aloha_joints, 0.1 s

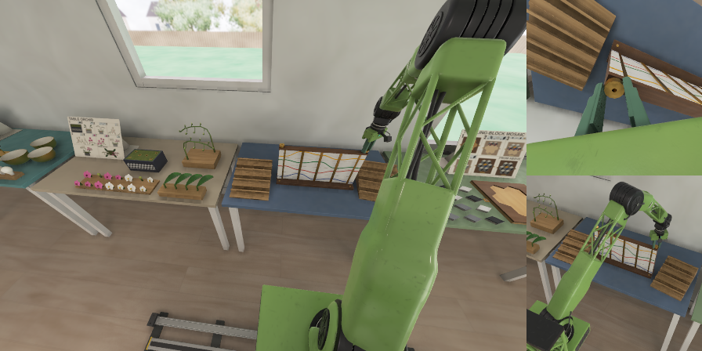R joints 18 40 94 0 46 -55, 860 -265 1012, 0 0 -100, -59 81 0, 29. Torso joints 663. Base. Camera 21 204 1588, 71 8 -70, 11 -99 0
[0.320, 0.701, 1.639, 0.006, 0.803, -0.956, 0.27, 0.663, 0.000, 0.000, 0.000]

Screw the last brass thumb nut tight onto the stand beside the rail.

[0.321, 0.700, 1.640, 0.006, 0.800, -0.589, 0.19, 0.663, 0.000, 0.000, 0.000]
